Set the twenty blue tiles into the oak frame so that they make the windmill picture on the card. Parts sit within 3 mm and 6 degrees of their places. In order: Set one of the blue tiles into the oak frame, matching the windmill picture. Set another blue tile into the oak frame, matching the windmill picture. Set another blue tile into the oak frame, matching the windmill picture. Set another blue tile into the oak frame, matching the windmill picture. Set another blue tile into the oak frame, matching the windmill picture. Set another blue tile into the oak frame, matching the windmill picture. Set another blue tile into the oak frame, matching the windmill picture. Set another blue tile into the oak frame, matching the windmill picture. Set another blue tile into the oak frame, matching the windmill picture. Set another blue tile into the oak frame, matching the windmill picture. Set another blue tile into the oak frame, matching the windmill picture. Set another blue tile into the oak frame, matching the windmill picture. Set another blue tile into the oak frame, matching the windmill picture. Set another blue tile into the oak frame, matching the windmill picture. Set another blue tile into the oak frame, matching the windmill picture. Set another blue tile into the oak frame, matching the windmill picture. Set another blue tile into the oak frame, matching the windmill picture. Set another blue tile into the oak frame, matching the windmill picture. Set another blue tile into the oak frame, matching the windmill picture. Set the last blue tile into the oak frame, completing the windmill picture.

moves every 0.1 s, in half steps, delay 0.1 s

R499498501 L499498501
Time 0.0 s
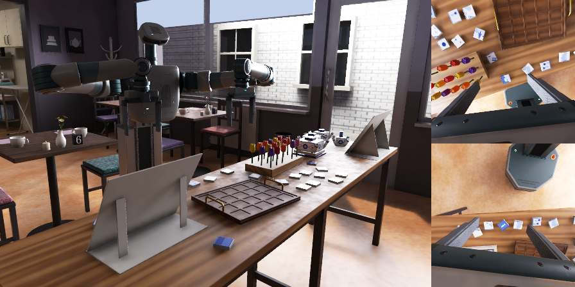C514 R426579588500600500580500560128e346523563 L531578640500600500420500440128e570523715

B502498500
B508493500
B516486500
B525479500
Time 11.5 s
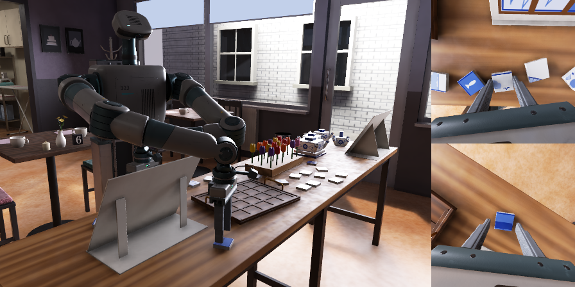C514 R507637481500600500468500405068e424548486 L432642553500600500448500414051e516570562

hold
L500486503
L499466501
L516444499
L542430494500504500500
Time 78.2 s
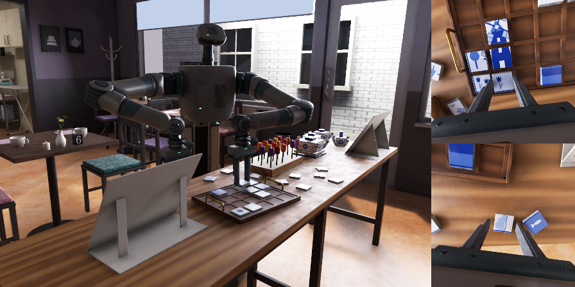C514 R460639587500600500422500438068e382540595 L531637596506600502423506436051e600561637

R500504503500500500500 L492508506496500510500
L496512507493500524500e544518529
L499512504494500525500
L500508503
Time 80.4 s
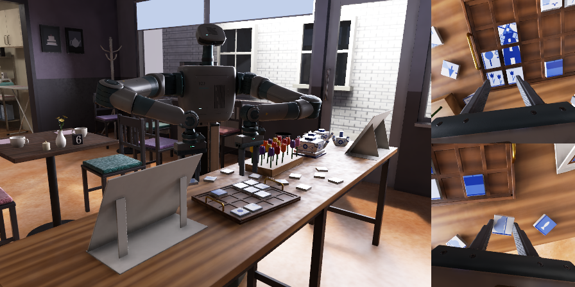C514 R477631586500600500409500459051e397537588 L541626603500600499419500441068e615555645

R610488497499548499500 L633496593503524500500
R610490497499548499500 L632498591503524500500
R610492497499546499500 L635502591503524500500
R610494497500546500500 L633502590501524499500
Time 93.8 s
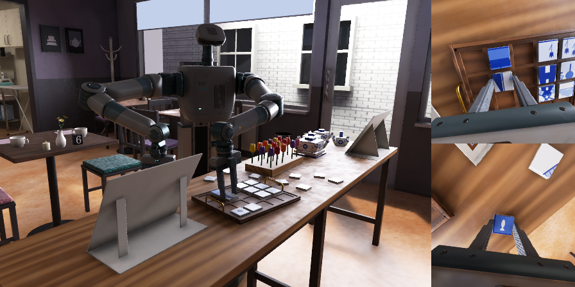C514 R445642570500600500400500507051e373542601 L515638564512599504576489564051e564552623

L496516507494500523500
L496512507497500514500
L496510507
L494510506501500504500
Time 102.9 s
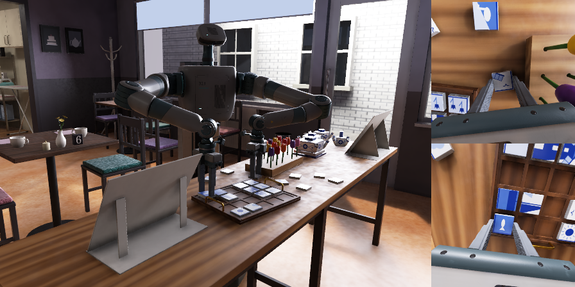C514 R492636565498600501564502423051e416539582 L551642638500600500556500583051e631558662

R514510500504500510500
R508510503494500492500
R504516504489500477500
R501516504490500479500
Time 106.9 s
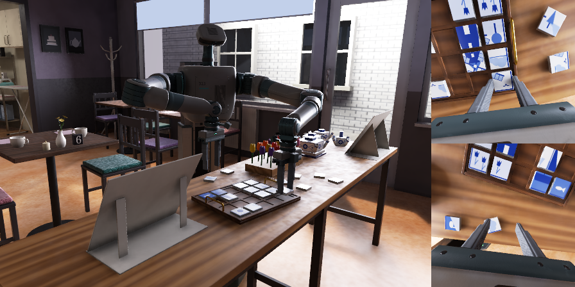C514 R497624615500600500433500425068e423536581 L573635570500600500577500564051e614549643

L496522490521500490500
L497514486510500496500
L500508492490500504500
L501510499477500509500
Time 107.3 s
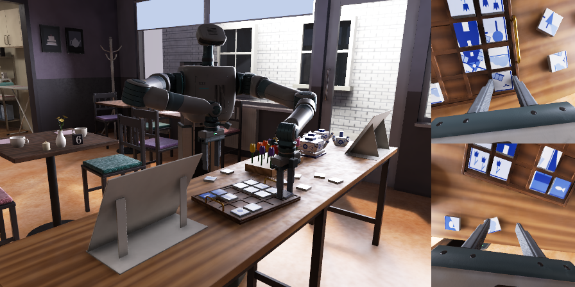C514 R497624615500600500434500425068e423536581 L573638569505599511576489564051e605550637

L501510501476500510500e547506532
L501506501
hold
hold
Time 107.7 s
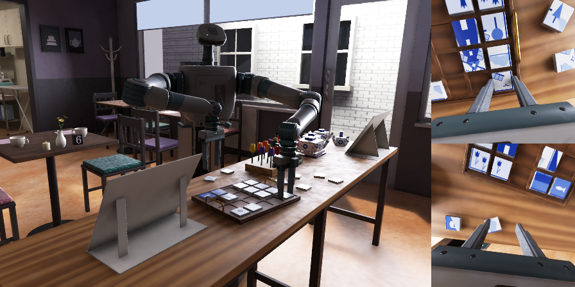C514 R497624616500600500433500425068e423536581 L573639569500600500577500564051e612551642

R499498501
hold
L500502500500500500510
L500502500500500500503
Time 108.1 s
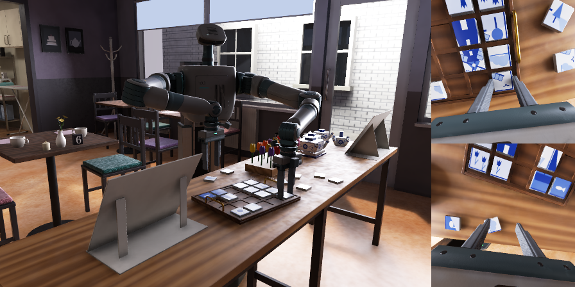C514 R497624616500600500434500425068e422536581 L573639569500600500577500564051e612551642

R501494504 L504494504
R504486510 L500476503
R510480524 L500454503
R519480541 L500436503
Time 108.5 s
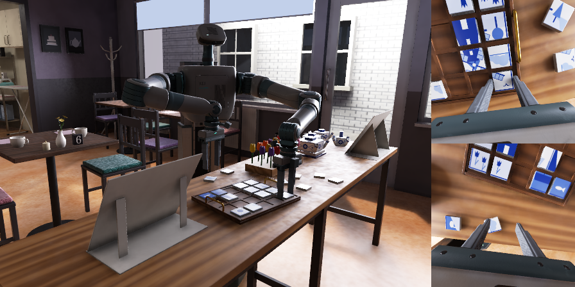C514 R497623616500600500433500425068e423536581 L573639568500600500577500564054e612550642

R524488555 L513432518500488500500
R530496561 L536438547500470500500
R530504563 L561454580500446500514e578472563
R531508565e569514498 L583470607500426500500e599478593
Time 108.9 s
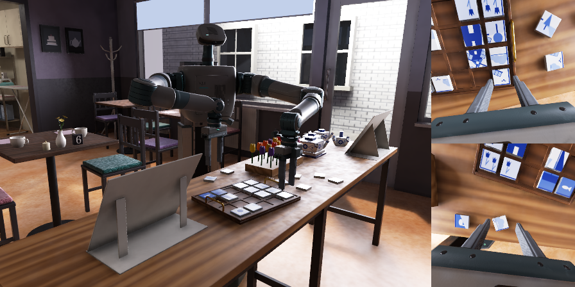C514 R501621623500600500433500425068e431536580 L575628571500600500573500568054e616545644

R531510565 L595482623500412500500e604484608
R530514563 L600494630501404501500e600494618
R529516562 L601502631501400501500e591498624
R527520561 L600506632501400501500
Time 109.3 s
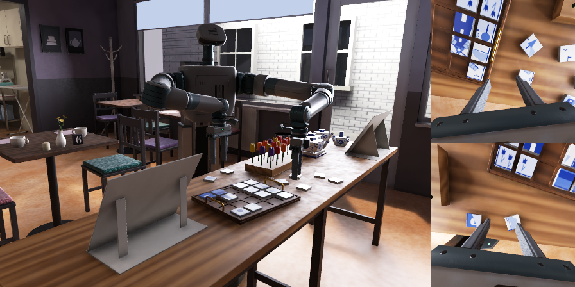C514 R506623634500600499434500425068e443538581 L590624589500600499534501594068e634541662

R526522559 L598510631503400500500
R526522559 L598512631503402500500
R526526559 L598518631503402500500
R526528556 L598520631501402501500
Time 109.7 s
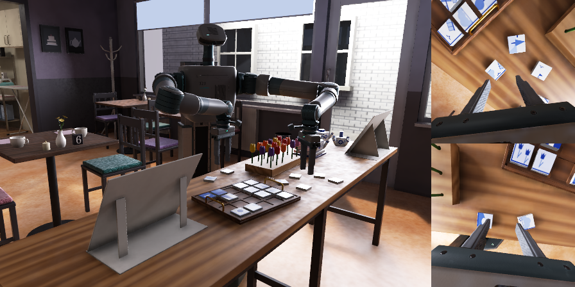C514 R511626644500600500433499425068e456544583 L607626611500600499477501597068e647542685

R524532555 L597526630501402501500e537498641
R523536551 L595530625501402501500
R519538544 L583536610501410499500
R513536530e530530515 L563540585501426499500
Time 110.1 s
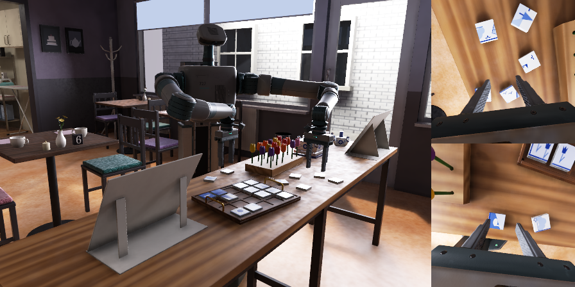C514 R516632653500600500433499425068e467551586 L624631633499600499427500569068e655542710

R506526517 L537534554501450499500
L519520527
L504508510500490500500
hold
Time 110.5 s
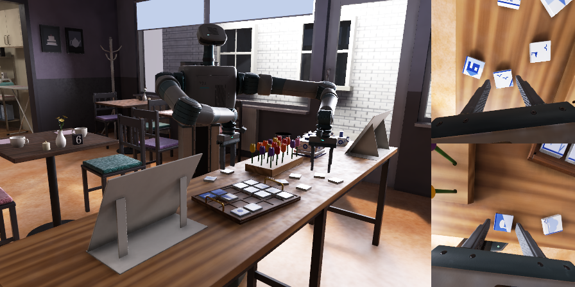C514 R518637657500600500433500425068e471555588 L633637644500600500408500539068e656543722

hold
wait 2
L497496500
L496496499
hold
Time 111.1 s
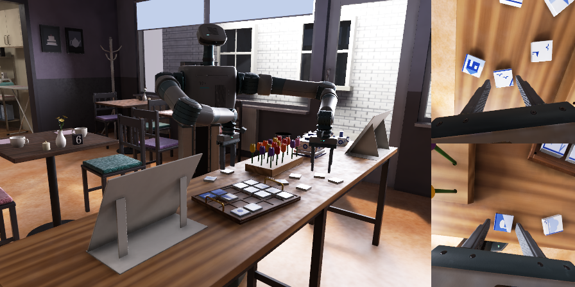C514 R518637657500600500434500425068e471555588 L633637644500600500408500538068e656543722

hold
hold
R499520501
R496538501
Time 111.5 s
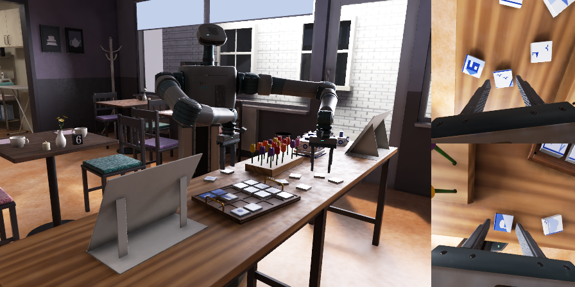C514 R518637657500600500434500425068e471555588 L633637644500600500408500538068e656543722

R496538501
R497522500500500500474
hold
hold
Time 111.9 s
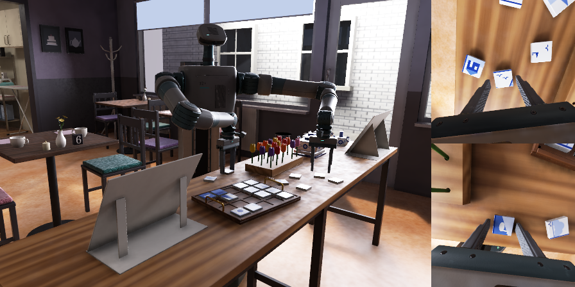C514 R518642657500600500434500425054e470559589 L633637644500600500408500538068e656543722

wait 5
R499496501
R499478501
R499456496500498500500
R498438465500482500500
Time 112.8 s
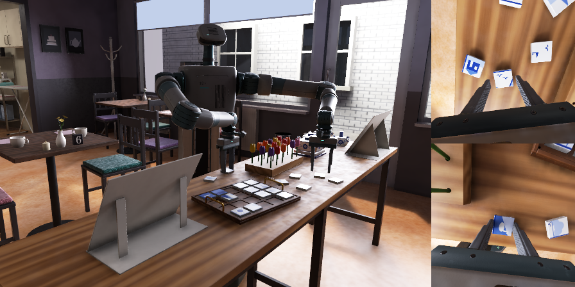C514 R518641657500600500434500425051e470559589 L633637644500600500408500538068e656543722

R498436428500462500500e453406468
R497446390500440500500e428384462
R498460366500426500500e415390466
R498474354500418500500e411408474
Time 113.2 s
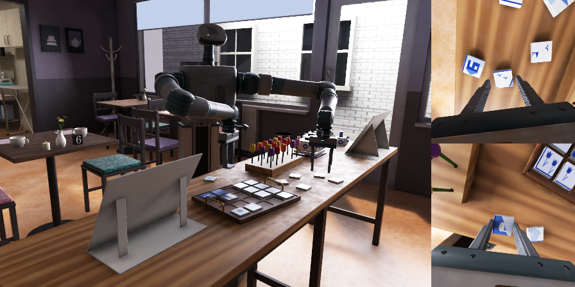C514 R518631644500600500453500412051e464546585 L633637644500600500408500538068e656543722

R499482350500414500500e414436482
R498488349500414500500e422450488
R499494347499414499500e432464492
R499502347499414499500
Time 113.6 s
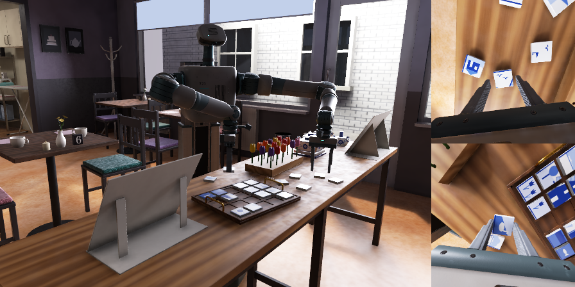C514 R518628619499600500500500400051e449533581 L633637644500600500408500538068e656543722

R498512349499412499500
R498520360499416499500
R498530388499428499500
R497532424499444499500
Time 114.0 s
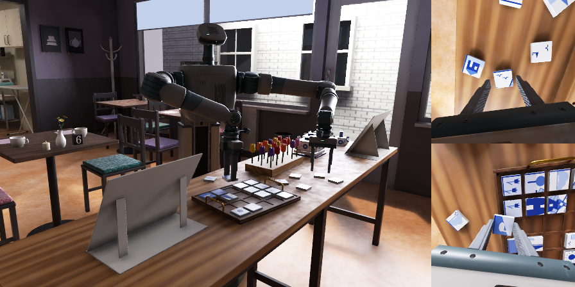C514 R518631594500600501548501412051e441530580 L633637644500600500408500538068e656542722

R497524460497466500500
hold
hold
hold
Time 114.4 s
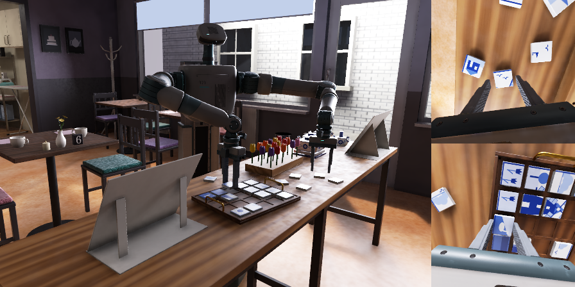C514 R518635586500600500564500423051e440533580 L633637644500600500408500538068e656542722

R499498501
hold
R500508500511500503500 L497512500
R500520500524500507500 L496532499
R500522494527500507500 L496538499
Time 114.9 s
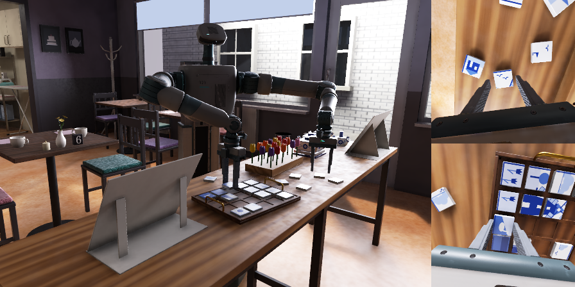C514 R518636586499600502564503423051e440534580 L633638644500600500408500538068e656542722

R499516487514500503500 L496526499500500500474
R497510489494500497500
R493512496476500493500
R496510499475500492500
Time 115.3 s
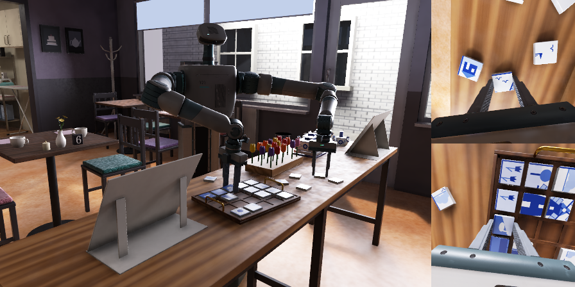C514 R518639585497600509564509424051e441538581 L633642643500600500408500538051e656544720

hold
hold
hold
hold
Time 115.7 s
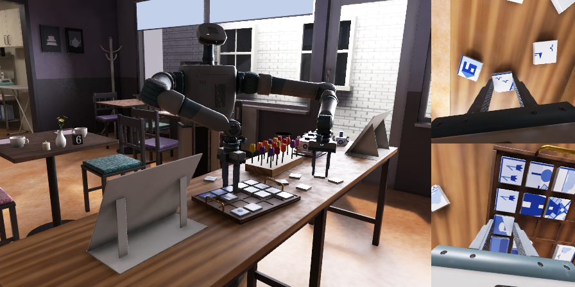C514 R518639585500600500564500423051e440536580 L633642644500600500408500538051e656544720

R496502499500500500510
R496502499500500500503
R496498501 L499492501
R496480501 L499472501
R499462501e501474499 L493452493500496500500
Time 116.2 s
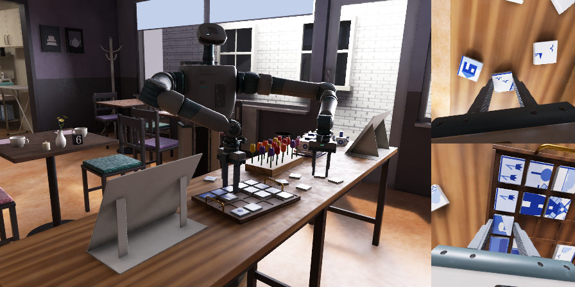C514 R518640585500600500564500423054e440536580 L633642643500600500408500538051e656544720

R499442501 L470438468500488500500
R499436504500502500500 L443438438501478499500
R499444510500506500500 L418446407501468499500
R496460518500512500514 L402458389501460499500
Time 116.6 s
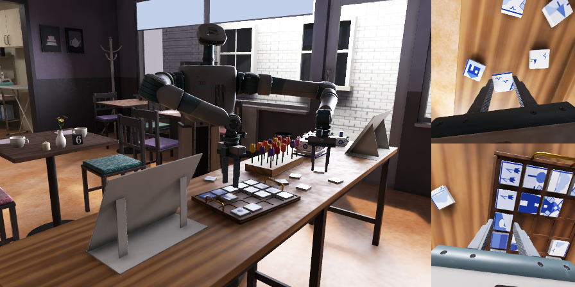C514 R518632585500600500564500423054e439531580 L629634639500600499406500533051e656543717

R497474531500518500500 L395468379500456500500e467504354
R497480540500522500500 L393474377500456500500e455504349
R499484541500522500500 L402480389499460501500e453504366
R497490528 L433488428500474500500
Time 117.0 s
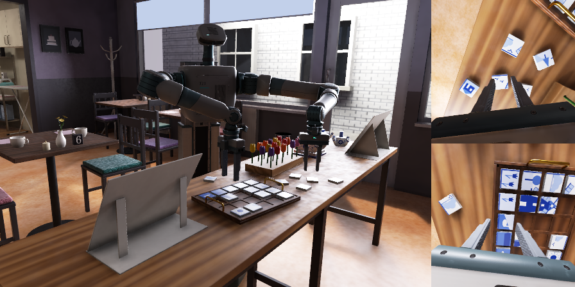C514 R518627589500600500557500418068e439528580 L612628619500600500400500509042e651544694

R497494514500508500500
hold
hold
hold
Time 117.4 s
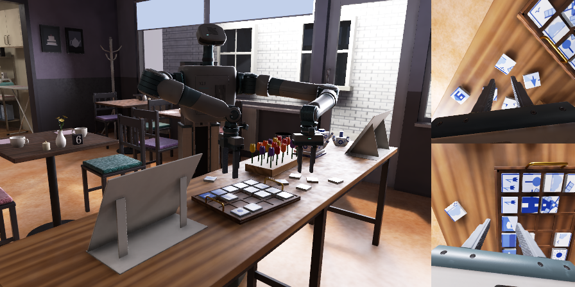C514 R517625592500600500551500414068e439527581 L604627610500600501400500498042e646544683

R499500501
R497498503500502500500 L500498503500500500526
R493492507500512500500 L513496518500506500500
R489486514500524500500 L530500538500514500500
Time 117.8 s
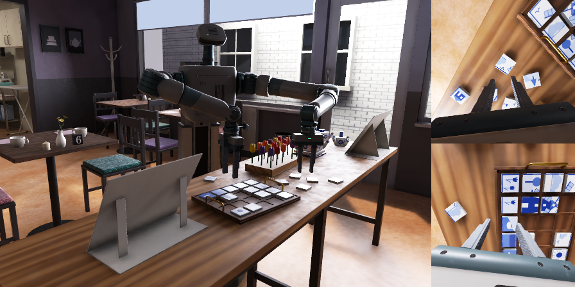C514 R518625592500600500551500414068e439527581 L604627610500600500400500498047e646544683

R480484526500540500500 L554518568499522499500
R473486535500550500500 L571540585500526500500
R472494534500548500500 L567554580500526500500
R477500526500540500500 L548552559500520500500
